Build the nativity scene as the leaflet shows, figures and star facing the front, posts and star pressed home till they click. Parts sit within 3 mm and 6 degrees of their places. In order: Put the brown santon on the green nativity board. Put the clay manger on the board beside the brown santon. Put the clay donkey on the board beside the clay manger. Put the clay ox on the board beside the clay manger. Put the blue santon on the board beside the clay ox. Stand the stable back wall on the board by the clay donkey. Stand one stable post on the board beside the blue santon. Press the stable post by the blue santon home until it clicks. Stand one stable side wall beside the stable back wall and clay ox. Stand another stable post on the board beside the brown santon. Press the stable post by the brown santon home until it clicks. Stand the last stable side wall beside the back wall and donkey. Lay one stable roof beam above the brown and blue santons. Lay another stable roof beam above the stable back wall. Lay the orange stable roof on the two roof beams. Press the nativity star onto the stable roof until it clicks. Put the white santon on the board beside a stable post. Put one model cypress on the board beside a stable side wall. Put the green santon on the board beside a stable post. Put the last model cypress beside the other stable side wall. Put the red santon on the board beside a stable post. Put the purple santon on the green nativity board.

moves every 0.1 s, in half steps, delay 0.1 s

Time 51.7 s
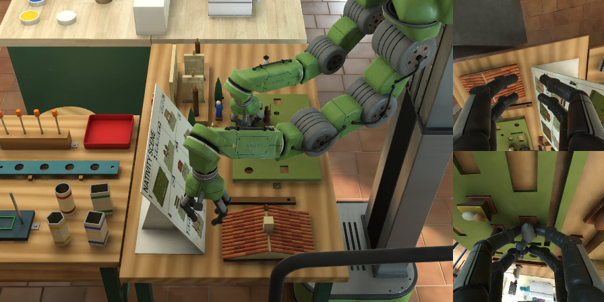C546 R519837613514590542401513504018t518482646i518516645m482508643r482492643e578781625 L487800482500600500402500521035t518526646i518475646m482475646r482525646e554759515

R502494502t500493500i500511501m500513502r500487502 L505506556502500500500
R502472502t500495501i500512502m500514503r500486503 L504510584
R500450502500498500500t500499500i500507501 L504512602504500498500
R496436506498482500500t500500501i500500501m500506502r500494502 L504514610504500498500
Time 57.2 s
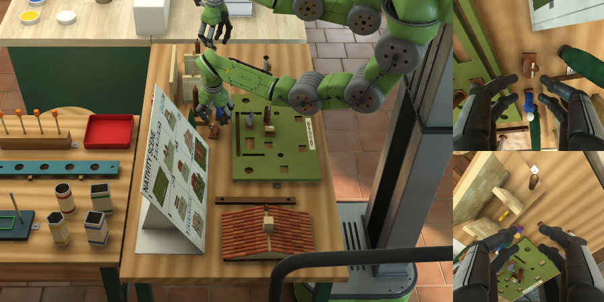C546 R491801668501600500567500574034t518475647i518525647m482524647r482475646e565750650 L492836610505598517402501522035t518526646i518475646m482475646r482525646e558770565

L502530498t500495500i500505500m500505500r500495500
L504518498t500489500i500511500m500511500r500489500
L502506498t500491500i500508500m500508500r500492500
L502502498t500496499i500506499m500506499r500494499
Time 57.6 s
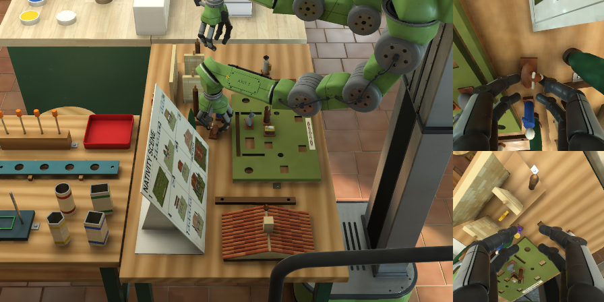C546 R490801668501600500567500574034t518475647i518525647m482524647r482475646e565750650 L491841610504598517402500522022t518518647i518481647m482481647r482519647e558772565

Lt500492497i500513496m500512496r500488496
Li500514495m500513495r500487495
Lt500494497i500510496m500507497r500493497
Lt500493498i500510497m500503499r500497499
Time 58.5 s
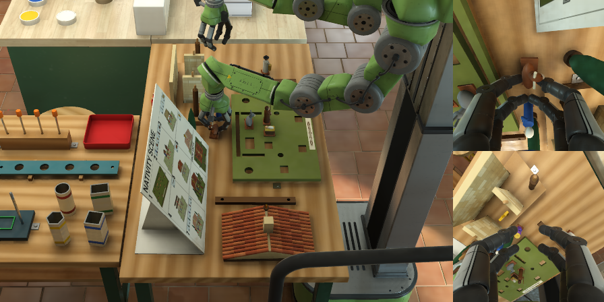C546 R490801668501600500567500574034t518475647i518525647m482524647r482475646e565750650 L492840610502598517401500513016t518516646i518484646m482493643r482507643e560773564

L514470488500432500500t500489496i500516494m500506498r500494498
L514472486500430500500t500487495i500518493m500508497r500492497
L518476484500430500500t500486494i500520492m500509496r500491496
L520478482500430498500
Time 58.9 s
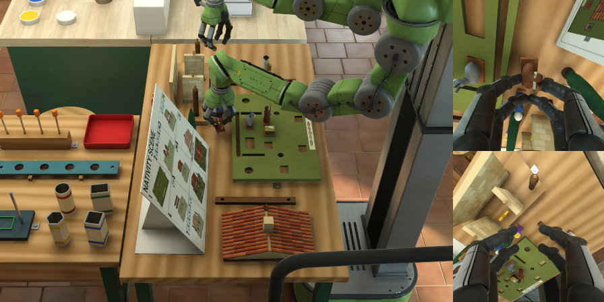C546 R491801668501600500567500574034t518475647i518525647m482524647r482475646e565750650 L494832607492598517408499461015t518515646i518484646m482494643r482506643e569775561

L522482480500430498500
L524486478502430500500
L524490476500428500500
L524492478500428500500
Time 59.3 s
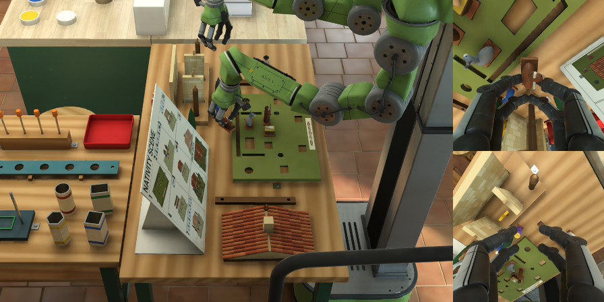C546 R490801668501600500567500574034t518475647i518525647m482524647r482475646e565750650 L498829604486598512434500424015t518515646i518484646m482494643r482506643e574776559

L524494478500430500500
L526498479500430500500
L524498476500430498500
L524498476500430498500
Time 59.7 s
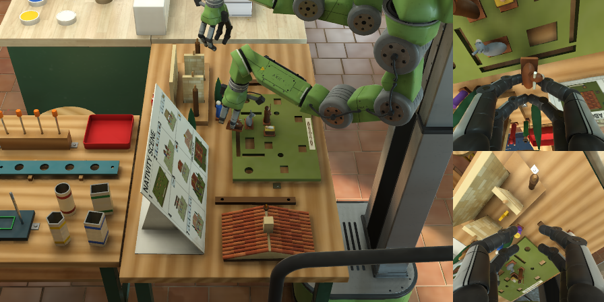C546 R491801668501600500567500574034t518475647i518525647m482524647r482475646e565750650 L502828599481598504481500402015t518515646i518484646m482494643r482506643e580776557

L524498478500428500500
L526500479500428500500
L524500476500430500500
L524500476500430500500
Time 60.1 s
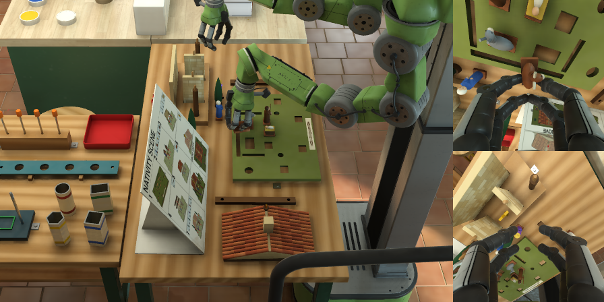C546 R491801668501600500567500574034t518475647i518525647m482524647r482475646e565750650 L507828594482598494533500406015t518515646i518484646m482494643r482506643e583774556

L524502478500428500500
L524504478500430500500
L522504478500430500500
L524504476500428498500
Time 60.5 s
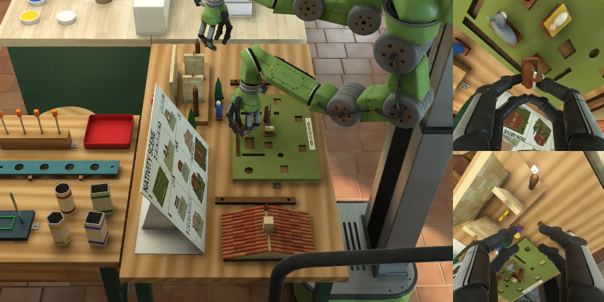C546 R491801668501600500567500574034t518475647i518525647m482524647r482475646e565750650 L512829589487598486575501434015t518515646i518484646m482494643r482506643e585772555

L522506478500430500500
L520510480500434500500
L516514482500444500500
L510516488500460500500
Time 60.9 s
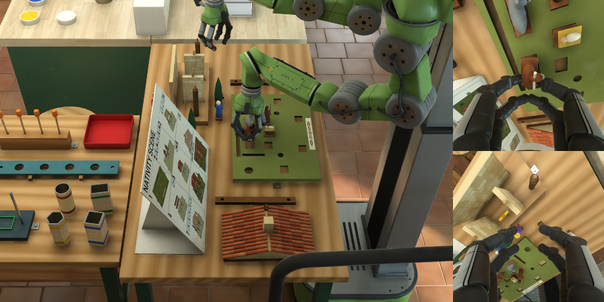C546 R491801668501600500567500574034t518475647i518525647m482524647r482475646e565750650 L517830585496598482598501479015t518515646i518484646m482494643r482506643e585769555

L506512494500476500500
L504504496
L504500498
hold
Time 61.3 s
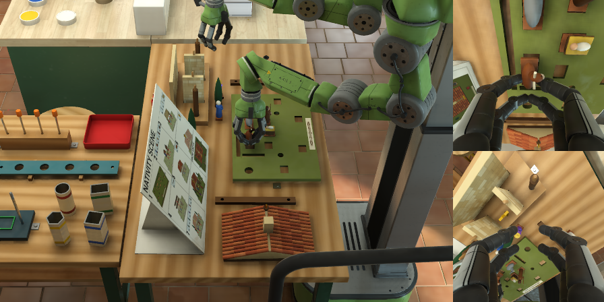C546 R490801668501600500567500574034t518475647i518525647m482524647r482475646e565750650 L518833583500598481600500500015t518515646i518484646m482494643r482506643e584769554

hold
L504504500504500498500
L506510500508498498500
L506514498
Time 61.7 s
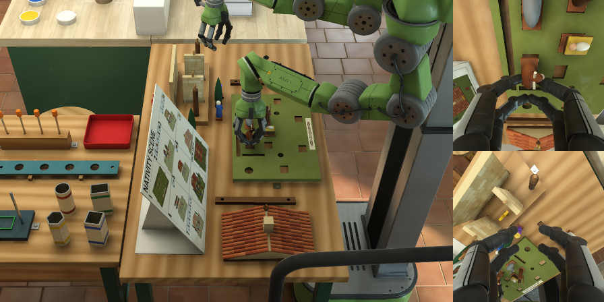C546 R491801668501600500567500574034t518475647i518525647m482524647r482475646e565750650 L519833583500598482600500499015t518515646i518484646m482494643r482506643e585769554

L502512498502500500500
L502510498
L502510500
L502512500
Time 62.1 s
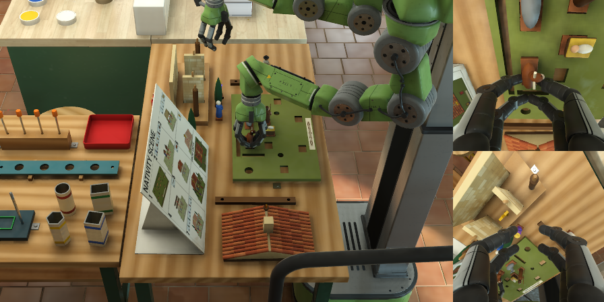C546 R491801668501600500567500574034t518475647i518525647m482524647r482475646e565750650 L519836583501599484600499500015t518515646i518484646m482494643r482506643e585770554

L502512498
L502508498
hold
hold
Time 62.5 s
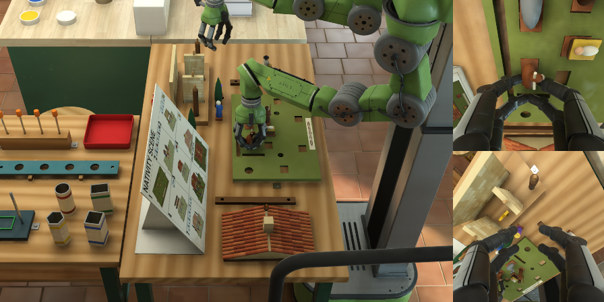C546 R491801668501600500567500574034t518475647i518525647m482524647r482475646e565749650 L519838583500599485600500500015t518515646i518484646m482494643r482506643e585771554

hold
R505504472 Lt500493498i500510497m500505498r500495498
R511510440500498500500 L502502498t500499500i500500501m500501500r500499500
R516518412e519530468 Lt500501500i500499500m500499500r500501500e498498500
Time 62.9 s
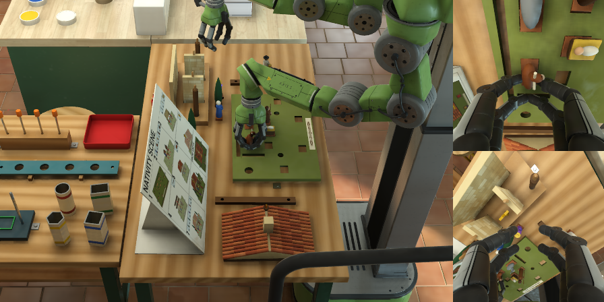C546 R491801666500600500567500574034t518475647i518525647m482524647r482475646e565750649 L519838583500599485600500500015t518515646i518484646m482494643r482506643e585771554

R518520396500498500500 Lt500501500i500498500m500498500r500502500
R520522390 Lt500502499i500498499m500498499r500502499
R520522390 L502498498t500503500i500497500m500497500r500503500
R518528400498498500500 Lt500509500i500492500m500487502r500513502
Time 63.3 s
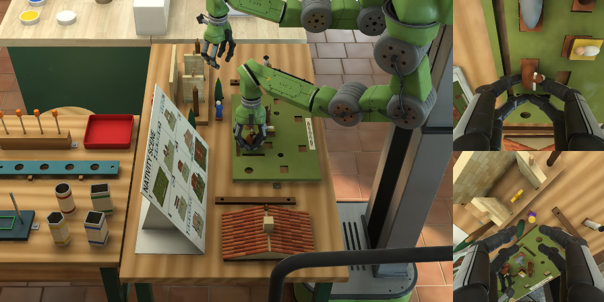C546 R494805645500600501566499575034t518475647i518525647m482524647r482475646e570756641 L519839583501599485600499500019t518517646i518482646m482492643r482508643e585770554

R516534412 L502492500i500492500m500485503r500515503
R513542430 L502472500m500486503r500514503
R511548446498498502500e504514490 L500450498500502500500t500501500i500499500m500493502r500507502e500490500
R507552466 L498430484502518500500t500499500m500497501r500503501
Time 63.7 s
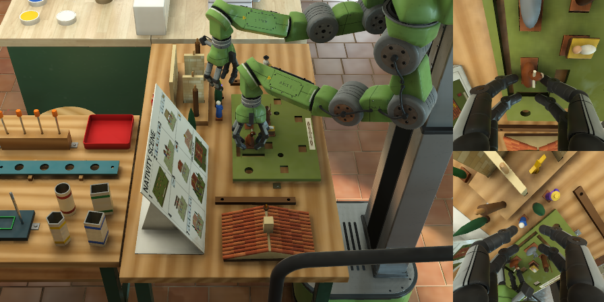C546 R497813626501600500565499576034t518475647i518525647m482524647r482475646e572761636 L519836583501599485600499500035t518526646i518475646m482479646r482521646e585770554

R504548482 L497422464502536498500i500501500m500499500r500501500
R504530492 L491446434504550498500m500499500r500501500
L486480408506560498500
Re496514498 L486502396506566496500
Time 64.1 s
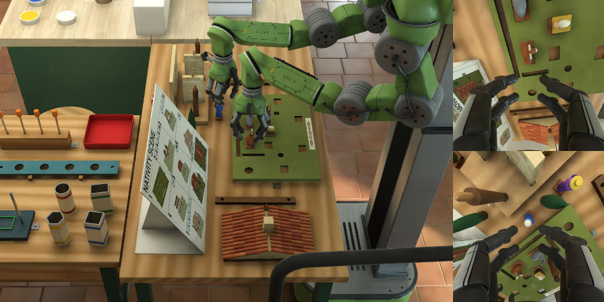C546 R497822621500600500565500576034t518475647i518525647m482524647r482475646e573764634 L517822576497599487597500477034t518525646i518475646m482476646r482524646e588767550

L484506394504568496500
L484508394504566496500
L482506396504566496500
L482506396502566496500
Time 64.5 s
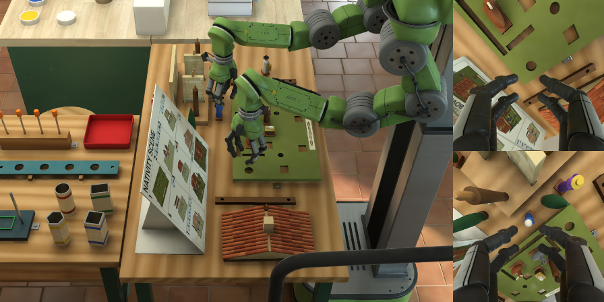C546 R497822621500600500565500576034t518475647i518525647m482524647r482475646e574765635 L514823554496600494575499434034t518525646i518475646m482475646r482525646e592772544

L484506398502566496500
L484506400502564496500
L484506406500560496500
L488504418498552496500
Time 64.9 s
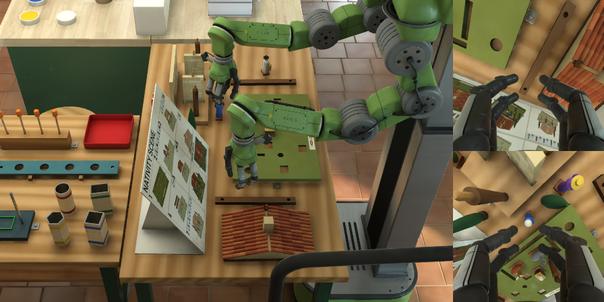C546 R497822621500600500565501576034t518475647i518525647m482524647r482475646e574765635 L509825532497600499536500407034t518525646i518475646m482475646r482525646e587774540

L491502434498544496500
L493502452498532496500
L495502466498520498500
L498500482498510500500
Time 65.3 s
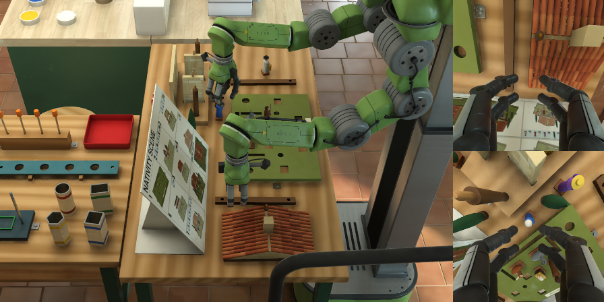C546 R497822621500600500565500576034t518475647i518525647m482524647r482475646e574765635 L507826518501600500504500400034t518525646i518475646m482475646r482525646e581775535

L500498494
hold
hold
hold
hold
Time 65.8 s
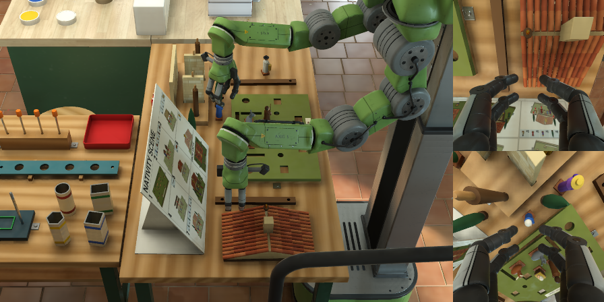C546 R497822621500600500565500576034t518475647i518525647m482524647r482475646e574765635 L506826515501600499500499400034t518525646i518475646m482475646r482525646e580775535

R502500502 L502498502
L502498504
R502500502
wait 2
R500518502500502500500e498498500 Le496508498
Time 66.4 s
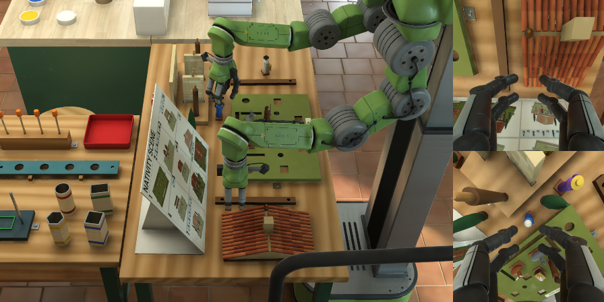C546 R497822622500600500565500576034t518475647i518525647m482524647r482475646e574765635 L506826516501600499500499400034t518525646i518475646m482475646r482525646e580775535

R500536502500504498500
R502550500 L502500500
R502554500
R502550500
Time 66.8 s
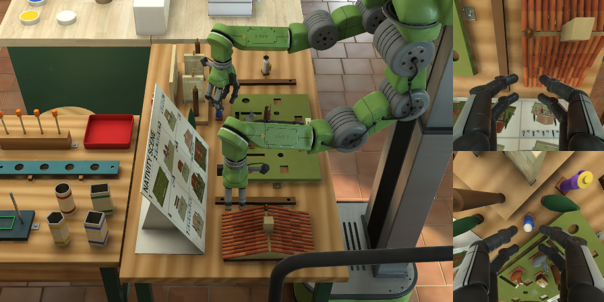C546 R497829622501600500566499575034t518475647i518525647m482524647r482475646e573766635 L506826516501600499500499400034t518525646i518475646m482475646r482525646e580776535

R502536500t500504500i500496500m500497500r500502500
R504524500t500509500i500491500m500491500r500508500
R504512500t500512500i500488500m500488500r500512500
R502504502500500502500t500506500i500494500m500495500
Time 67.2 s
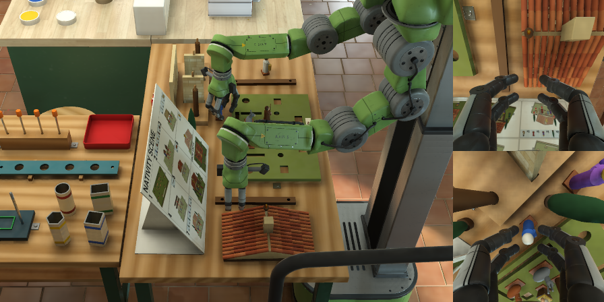C546 R497838622501600500566499575027t518479647i518522647m482522647r482477646e573770635 L506826516501600499500499400034t518525646i518475646m482475646r482525646e580776535

Rt500504500i500494500m500495500r500505500
Rt500503499i500495498m500497499r500501499
Rt500507497i500490496m500492497r500505497
Rt500509496i500488495m500490496r500508496
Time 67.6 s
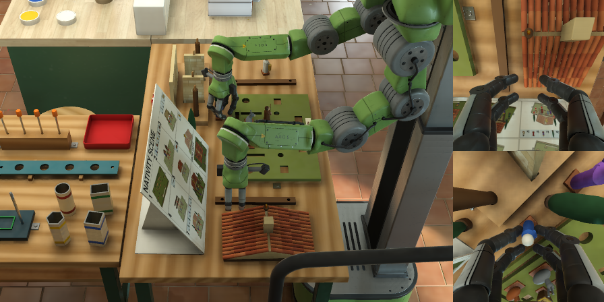C546 R497838622500600500566500575016t518485648i518517648m482514647r482486646e573770635 L506826515501600499500499400034t518525646i518475646m482475646r482525646e580776535

hold
R502494500t500509497i500488496
R506472496r500502500
R512448490
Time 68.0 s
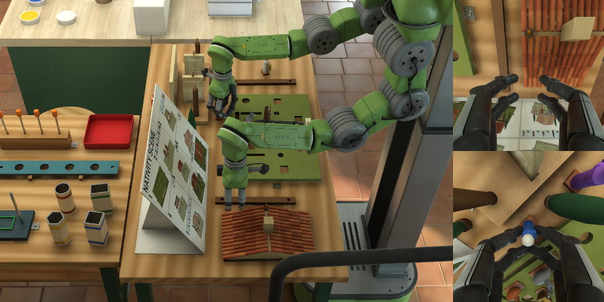C546 R497838622500600500566500575014t518486647i518516647m482506644r482492643e573770635 L506826516501600499500499400034t518525646i518475646m482475646r482525646e580776535

R531434475
R551432457
R567446441
R575462431
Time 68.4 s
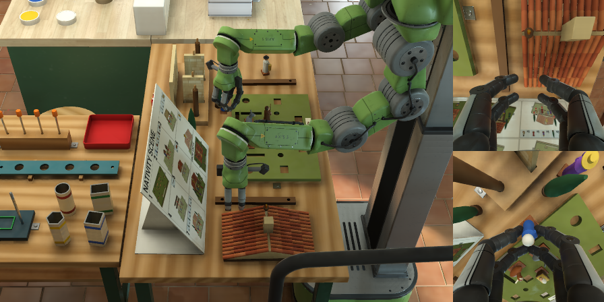C546 R503826616499600500566501575014t518486647i518516647m482506644r482492644e579767634 L506826516501600499500499400034t518525646i518475646m482475646r482525646e580776535

R579474428500498500500
R579480428
R579484430
R575486431
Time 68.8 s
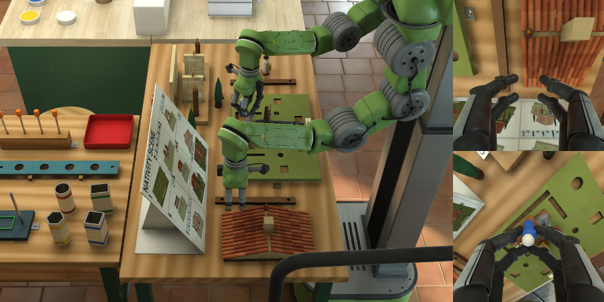C546 R518819601498600500565501576014t518486647i518516647m482506644r482492644e589766633 L506826515501600499500499400034t518525646i518475646m482475646r482525646e580776535

R569496439500498498500
R559508447
R547528459
R537544469
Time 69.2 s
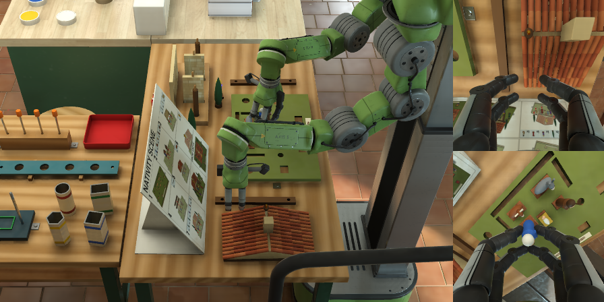C546 R532819588499600501565500576014t518486647i518516647m482506644r482492644e595767633 L506826515501600499500499400034t518525646i518475646m482475646r482525646e580776535

R524552480
R512548492
R506528498
R502508500
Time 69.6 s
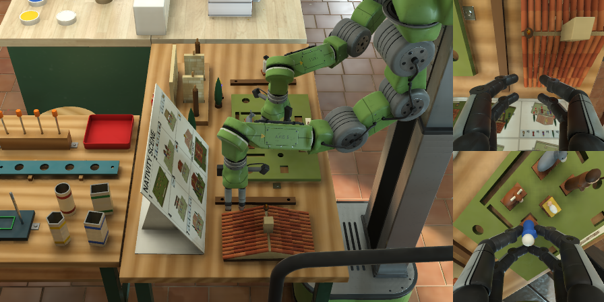C546 R538829583500600501565500576014t518486647i518516647m482506644r482492644e596772633 L506826515501600499500499400034t518525646i518475646m482475646r482525646e580776535

R500498502500500502500
R502498502
hold
hold
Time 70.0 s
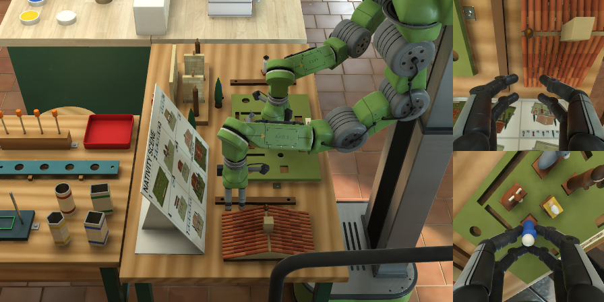C546 R538830583499600501565500576014t518486647i518516647m482506644r482492644e597772633 L506826515501600499500499400034t518525646i518475646m482475646r482525646e580776535

R500504502498500500500
R500510502
R502512502
R504512502500498498500
